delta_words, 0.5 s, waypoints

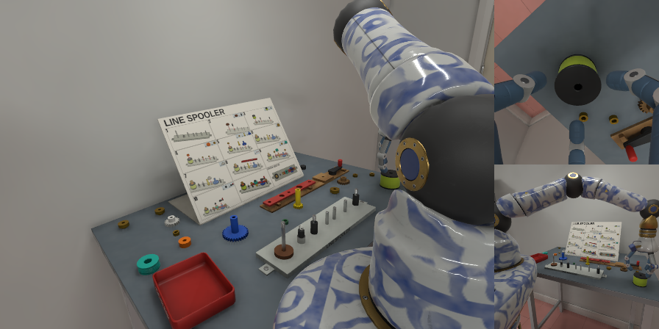R 411 317 765, 0 100 0, -90 0 43, 67, tips 0 -42 143, 36 21 144, -36 21 144. Base. Camera 1185, -3 35 94, 100 8 0

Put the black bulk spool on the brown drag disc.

R left 2 down 34 away 1 tipaway 0 close 1t500501500i501500500m501500500
